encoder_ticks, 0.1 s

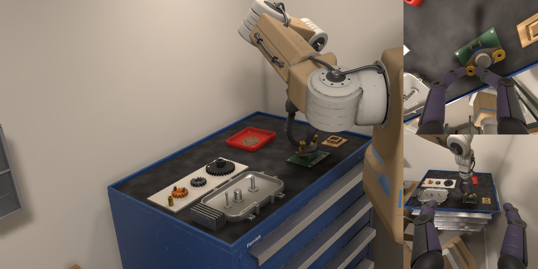R joints 156 9 -106 137 -34 -21 -90, 314 57 324, 57 65 -50, 75 -66 0, 126, tips 0 -74 146, 0 74 147. L joints 113 23 -128 83 -64 24 -103, 458 269 65, 0 0 -100, 31 -95 0, 14, tips 0 15 145, 0 -16 146. Torso joints 589. Base. Camera -777 462 634, 92 6 -39, 3 -99 -10
3828,2153,843,3608,1658,1813,1027,126,0,-74,146,0,74,147,3336,2308,597,2993,1317,2318,877,14,0,15,145,0,-16,146,589,0,0,2048

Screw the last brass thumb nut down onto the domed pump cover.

3829,2155,844,3607,1658,1815,1027,126,0,-74,146,0,74,147,3338,2311,598,2997,1316,2319,539,0,0,-2,137,0,9,134,588,0,0,2048
